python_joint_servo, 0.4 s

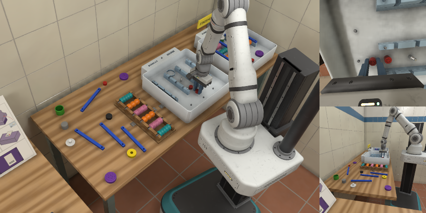R joints 106 39 128 1 13 60, -52 -385 55, 1 0 -100, 23 -97 0, 21. Torso joints 553. Base. Camera 796 485 1255, -38 -54 -75, -85 51 7
arm.servo_j([1.856, 0.682, 2.230, 0.018, 0.235, 1.039])
arm.gripper.move(0.021)
torso.move(0.553)
base.move(0.000, 0.000, 0.000)

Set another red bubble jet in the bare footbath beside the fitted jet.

arm.servo_j([1.855, 0.696, 2.227, 0.016, 0.225, 1.041])
arm.gripper.move(0.000)
